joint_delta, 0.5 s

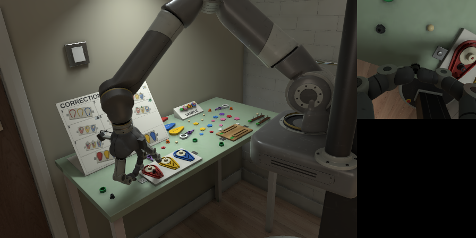R joints -15 41 37 105 -53 58 132, 459 347 56, 3 -8 -100, 26 -96 9, 3, tips 0 -15 158, 30 106 170, 0 11 160, -30 107 171. Torso joints 673. Base. Camera -177 801 569, 63 -67 -39, -75 -66 -7

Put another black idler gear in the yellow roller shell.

R593426462608580428643497t500503498i500500500m500496498r500499501 B500500500
